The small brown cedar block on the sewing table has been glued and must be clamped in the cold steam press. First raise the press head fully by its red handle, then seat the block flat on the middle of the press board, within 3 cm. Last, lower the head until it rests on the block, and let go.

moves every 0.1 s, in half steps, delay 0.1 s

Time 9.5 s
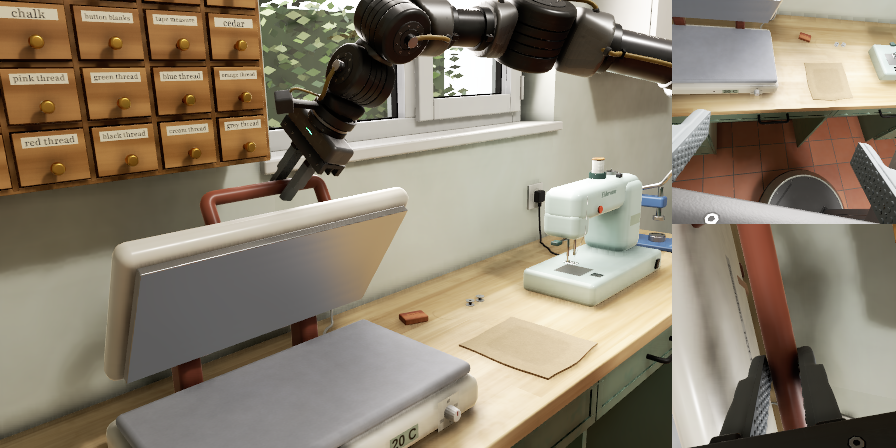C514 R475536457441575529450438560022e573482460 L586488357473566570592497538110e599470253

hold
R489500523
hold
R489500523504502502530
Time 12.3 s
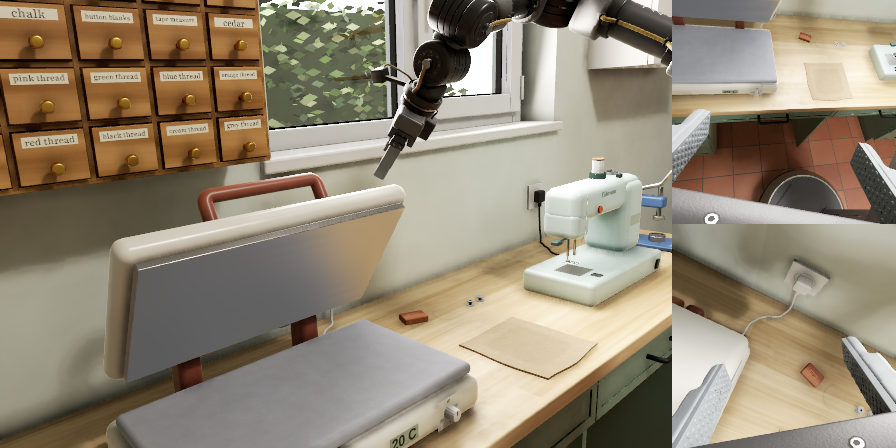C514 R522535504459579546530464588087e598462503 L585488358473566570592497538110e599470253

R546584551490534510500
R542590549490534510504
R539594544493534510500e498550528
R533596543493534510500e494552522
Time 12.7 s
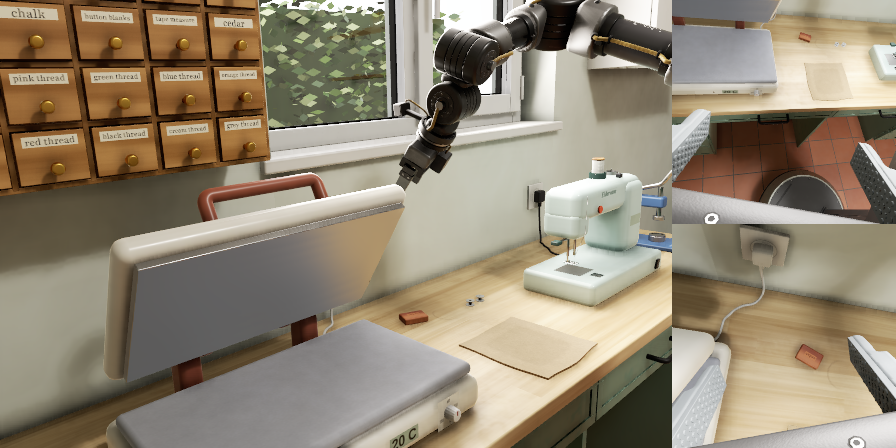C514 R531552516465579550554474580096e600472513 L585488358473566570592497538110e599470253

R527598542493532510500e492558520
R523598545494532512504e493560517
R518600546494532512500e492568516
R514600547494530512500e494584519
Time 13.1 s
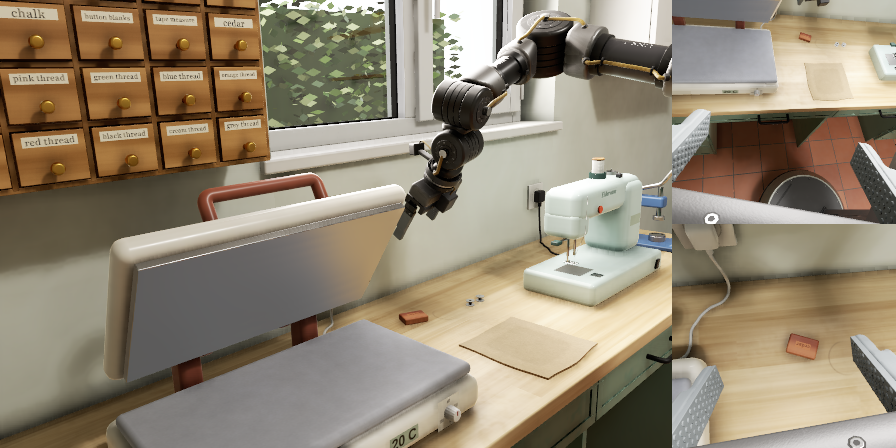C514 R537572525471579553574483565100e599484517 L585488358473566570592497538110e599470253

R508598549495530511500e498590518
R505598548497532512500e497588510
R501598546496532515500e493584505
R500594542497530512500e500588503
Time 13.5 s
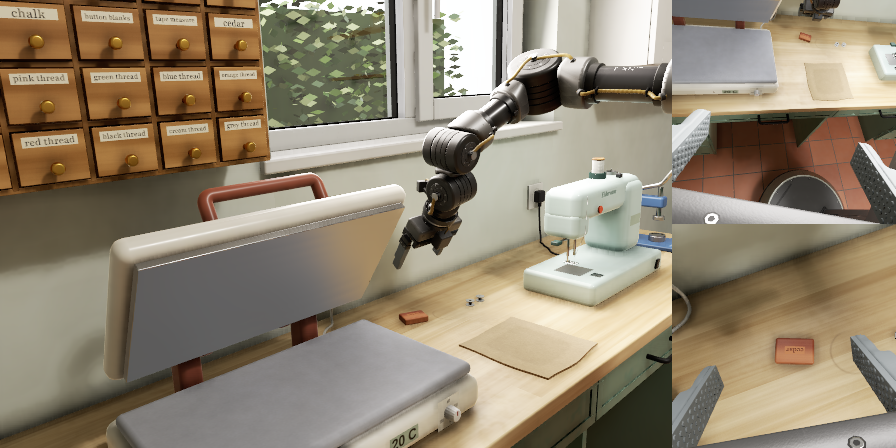C514 R539593535477579557588492547100e597502520 L585488358473566570592497538110e599470253

R500576532497524510500
R500554517499516508500
R499528506
hold
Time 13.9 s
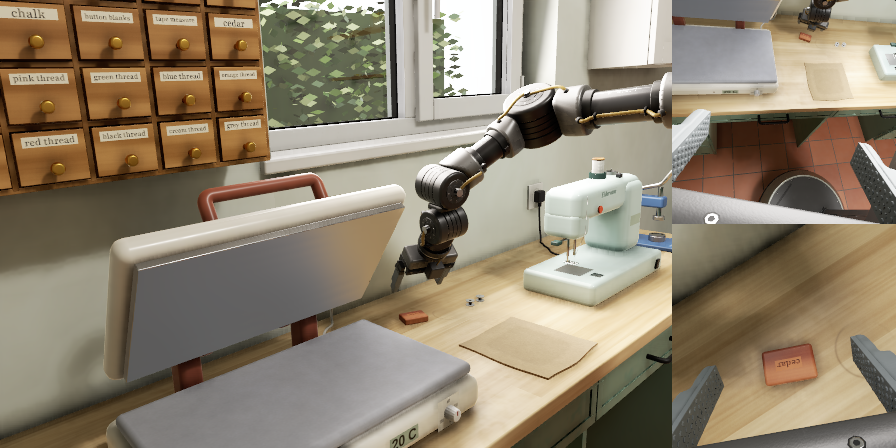C514 R540610542482579559595500530100e597517519 L585488358473566570592497538110e599470253

hold
hold
hold
hold
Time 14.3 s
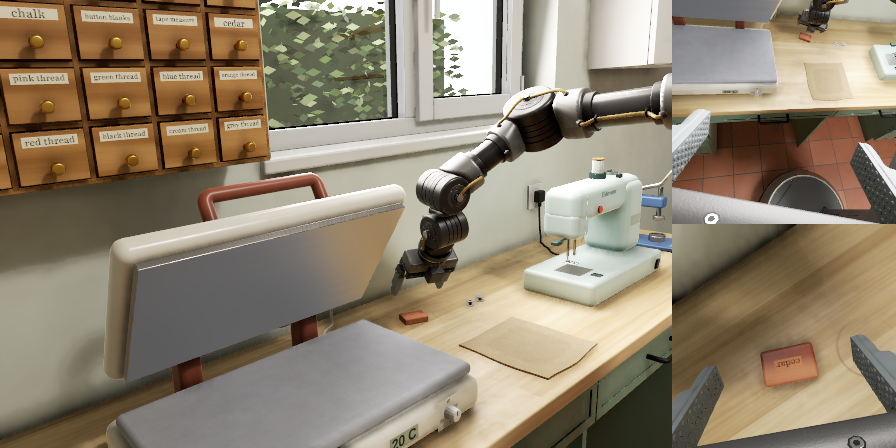C514 R540611542481579559595500530100e597517519 L585488358473566570592497538110e599470253

R495526503
R492552506500500500491
R491568509
R491568511500500500480
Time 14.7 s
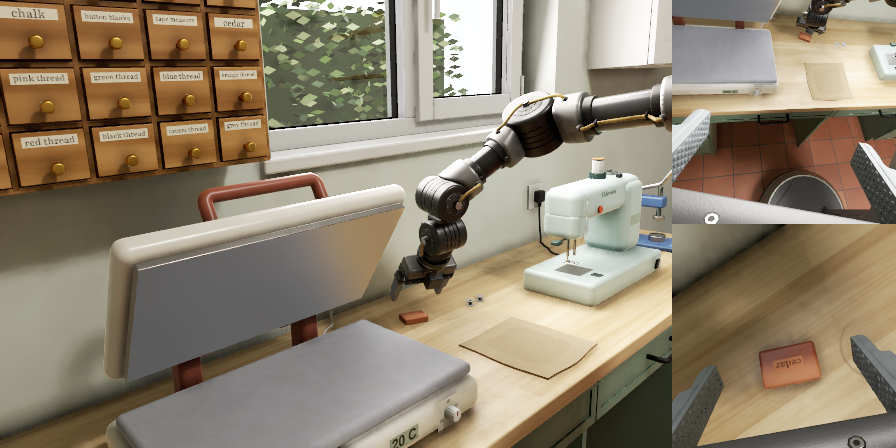C514 R539617542481579559595500530100e595521517 L585488358473566570592497538110e599470253

R493558510
R496540508
R500520503 L502500499
hold
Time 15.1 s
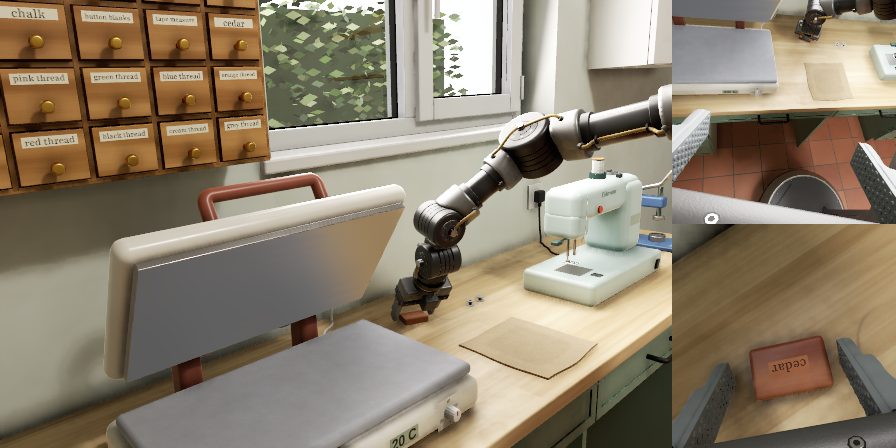C514 R537629544482579559596500530080e594530512 L585488358473566570592497538110e599470253

R500500500
R498500501500500500460
R500500500500500500460
R500498500500500500460
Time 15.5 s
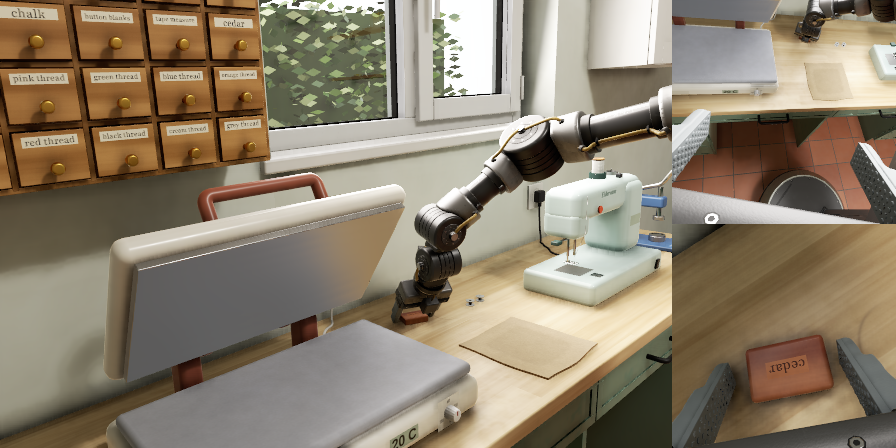C514 R537630545482579559596500530080e594531512 L585488358473566570592497538110e599470253

R500498500500500500460
R500500500500500500460
R500500500500500500490
R500500500500500500490
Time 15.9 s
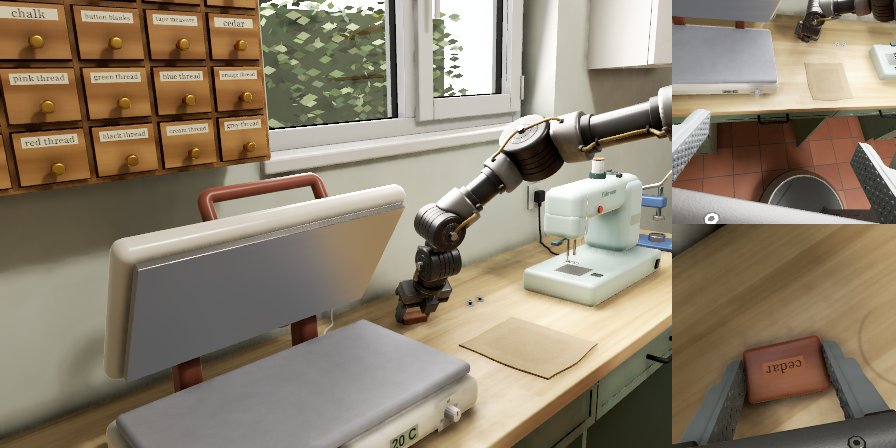C514 R537629545482579559596500530059e594531512 L585488358473566570592497538110e599470253

R500500500500500500490
hold
hold
hold
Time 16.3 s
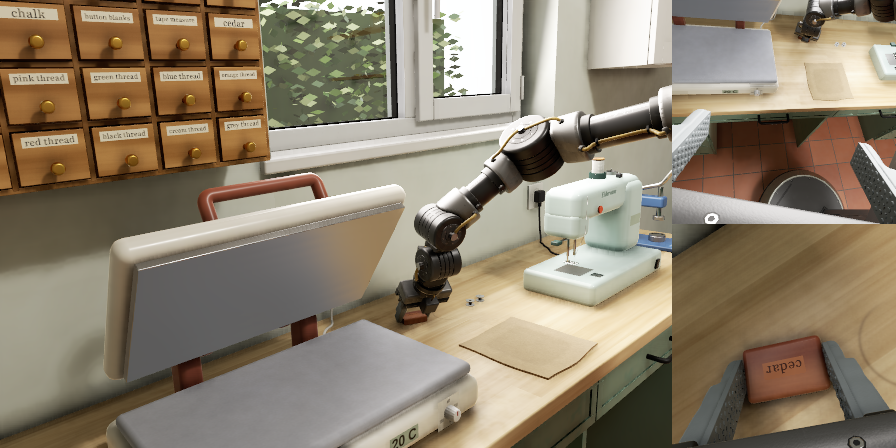C514 R537629545482579559596500530059e594531512 L585488358473566570592497538110e599470253

hold
R501474494500498500500
R501446484499496498500
R500434456499490498500e504446519
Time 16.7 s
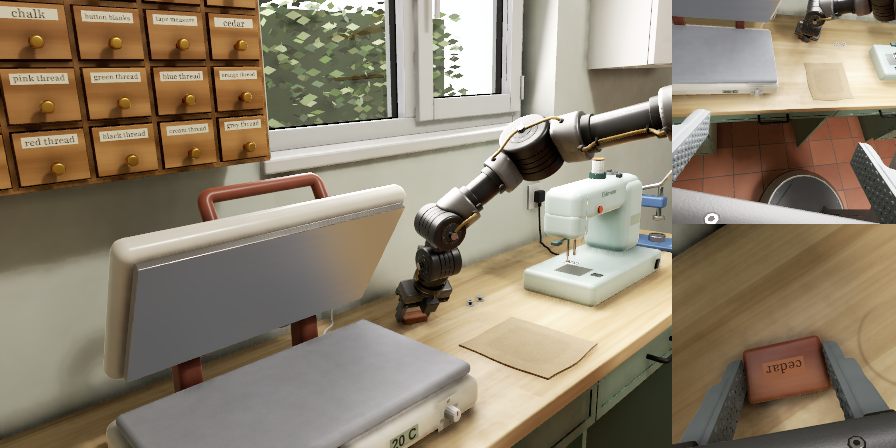C514 R537628544481579559595500530059e594530513 L585488358473566570592497538110e599470253

R501438423497486500500e496446508
R503446404498484497500
R502454396498484497500
R499462392498484497500
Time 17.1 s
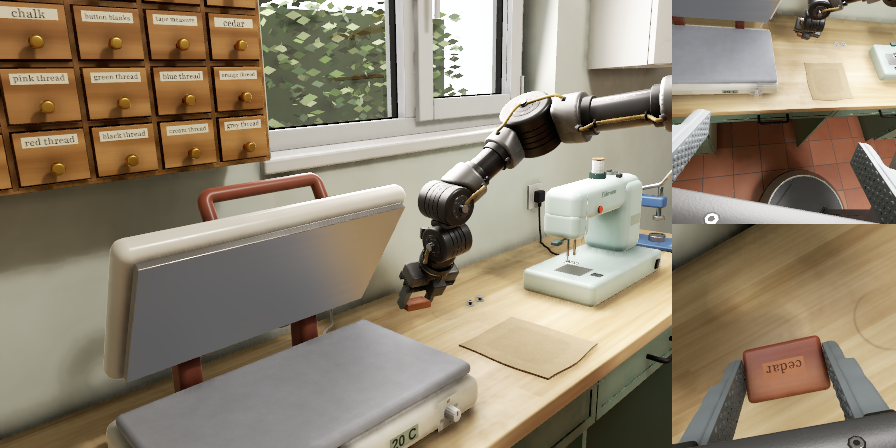C514 R537615531477580555592500539059e594519516 L585488358473566570592497538110e599470253

R499466392499484498500
R501470391499484498500
R500472390497482500500e462472446
R497474389497482500500e454460439
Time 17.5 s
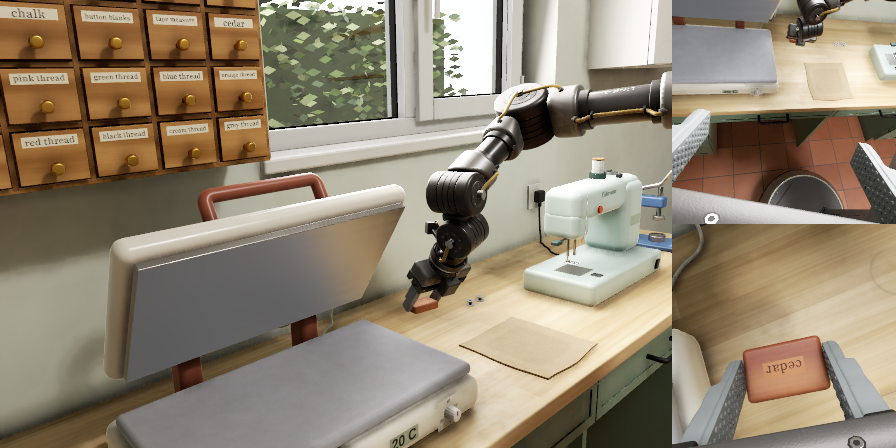C514 R537607508471581551587500550059e588515510 L585488358473566570592497538110e599470253

R493476390499482498500e452464429
R483480390499480498500e456466421
R472484392499480498500
R458486397499480498500
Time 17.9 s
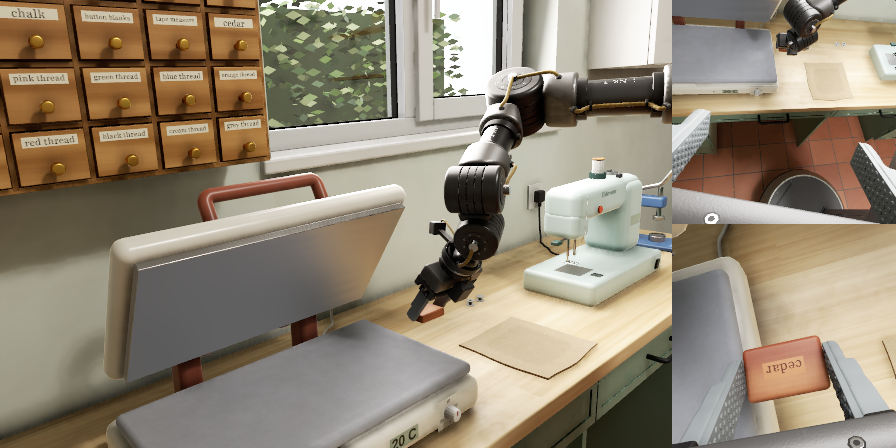C514 R535602485464581546579500561059e579507495 L585488358473566570592497538110e599470253

R449492401500480500500
R434494407498478501500
R424498414498478501500
R417500422500478503500
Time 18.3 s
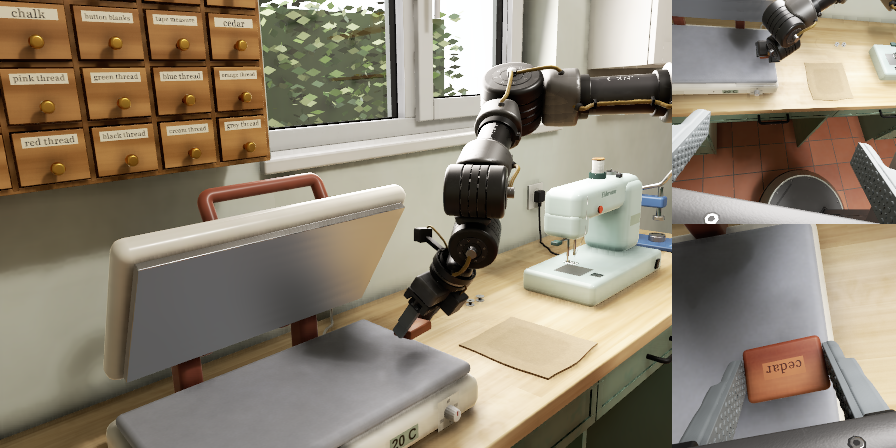C514 R525600464459582540569500572059e573507480 L585488358473566570592497538110e599470253

R412500425500476503500
R408502430501476504500
R405504435501474504500
R404506438501472504500
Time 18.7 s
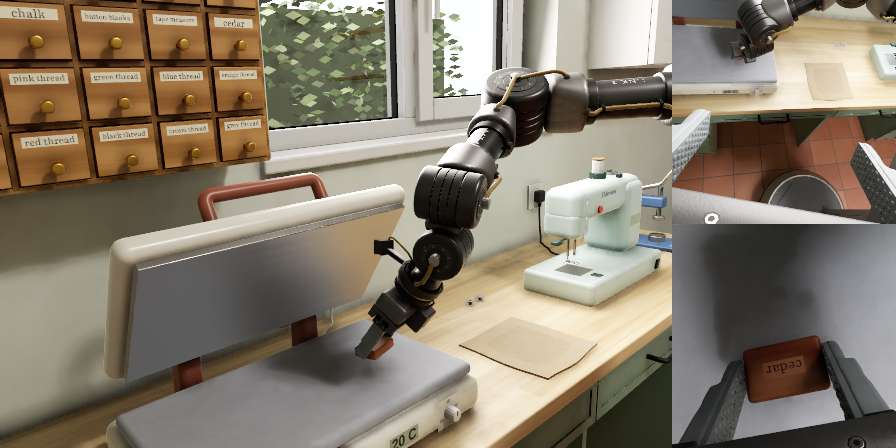C514 R506600448452581533556500583059e569510466 L585488358473566570592497538110e599470253

R406504444502472506500
R421504455502474506500
R443502469503480505500
R471500487
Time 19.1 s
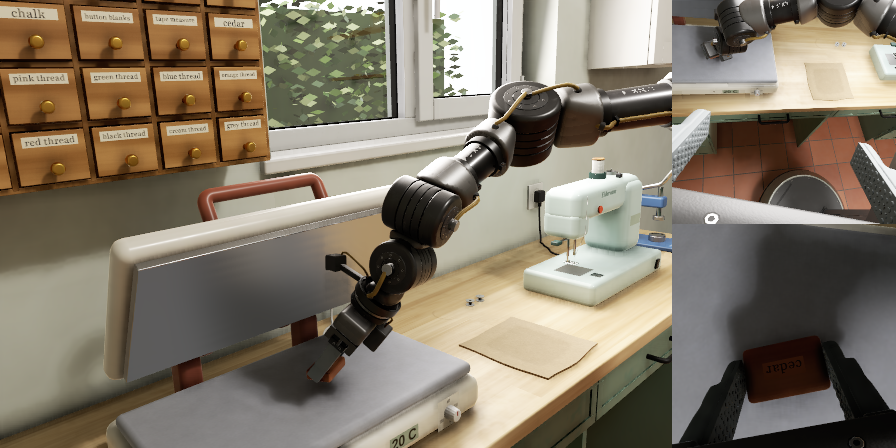C514 R488602436444580524540500592059e569516453 L585488358473566570592497538110e599470253

R490500497500496503500
hold
R500500503500500500500
hold
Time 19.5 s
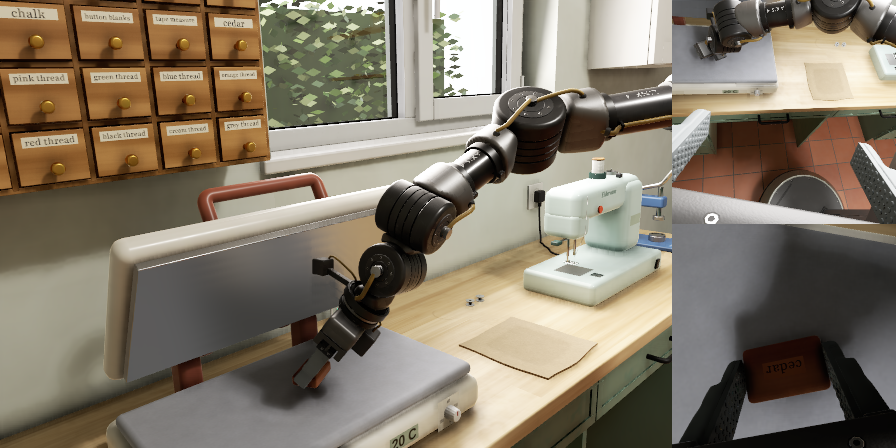C514 R484602434442579521535500594059e569517450 L585488358473566570592497538110e599470253

hold
R493512510
R487524519
R485528520
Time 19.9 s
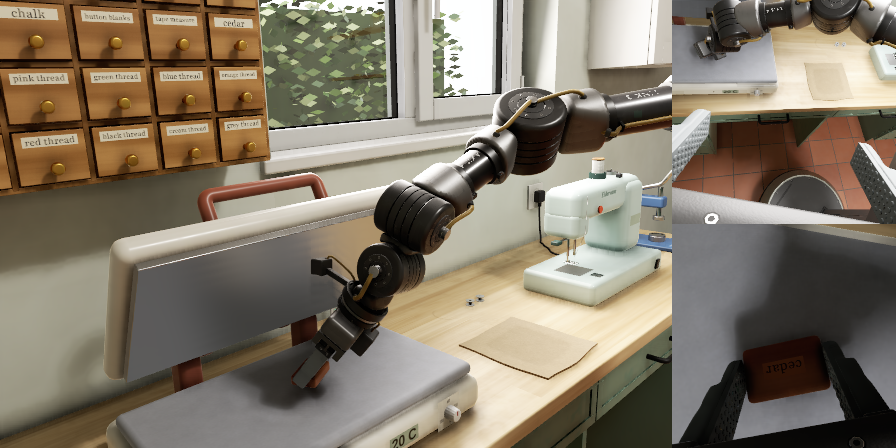C514 R483603435442579522535500594059e569518449 L585488358473566570592497538110e599470253

R487524517
R491520509e505530497
R496514505500500500523e504524502
R500508503
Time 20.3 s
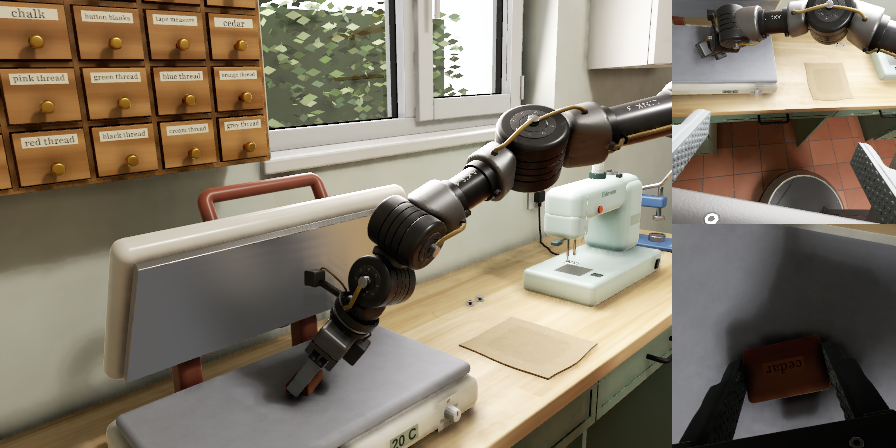C514 R480608438442579522535500594059e570525448 L585488358473566570592497538110e599470253

hold
hold
hold
hold
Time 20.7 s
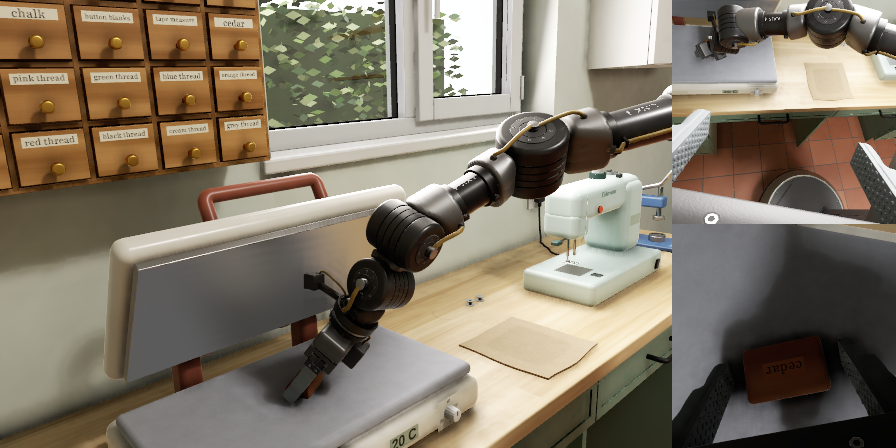C514 R480609438442579522535500594082e570526448 L585488358473566570592497538110e599470253

R511478495502498499500
R524454485503496498497
R534430476506490498500
R542418465511484495500
